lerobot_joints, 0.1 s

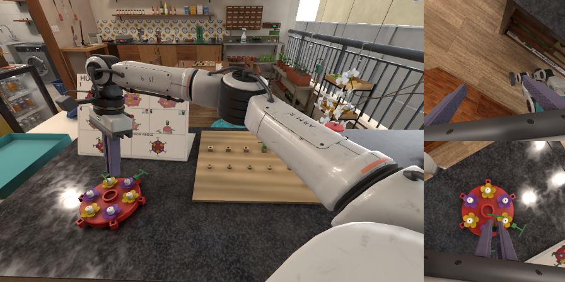R joints 97 17 -90 53 -73 89 118, 594 -88 90, -4 24 -97, 99 15 0, 11. L joints 0 128 18 97 131 -100 17, 352 408 278, 0 0 -100, 0 -100 0, 128. Torso joints 370. Base. Head -40 34. Camera 138 -57 437, 63 -53 -56, -65 -76 0
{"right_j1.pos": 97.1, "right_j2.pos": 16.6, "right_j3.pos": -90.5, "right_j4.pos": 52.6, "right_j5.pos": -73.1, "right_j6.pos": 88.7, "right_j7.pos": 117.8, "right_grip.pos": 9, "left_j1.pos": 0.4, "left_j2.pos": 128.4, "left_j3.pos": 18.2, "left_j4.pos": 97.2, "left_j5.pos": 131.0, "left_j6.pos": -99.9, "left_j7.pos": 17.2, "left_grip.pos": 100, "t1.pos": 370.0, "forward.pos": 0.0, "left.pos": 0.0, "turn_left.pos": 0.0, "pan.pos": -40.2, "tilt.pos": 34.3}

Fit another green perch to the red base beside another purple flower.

{"right_j1.pos": 98.1, "right_j2.pos": 12.5, "right_j3.pos": -92.4, "right_j4.pos": 53.4, "right_j5.pos": -75.1, "right_j6.pos": 82.6, "right_j7.pos": 143.8, "right_grip.pos": 0, "left_j1.pos": 0.4, "left_j2.pos": 128.3, "left_j3.pos": 18.2, "left_j4.pos": 97.2, "left_j5.pos": 131.1, "left_j6.pos": -99.9, "left_j7.pos": 17.3, "left_grip.pos": 100, "t1.pos": 370.1, "forward.pos": 0.0, "left.pos": 0.0, "turn_left.pos": 0.0, "pan.pos": -40.1, "tilt.pos": 34.3}
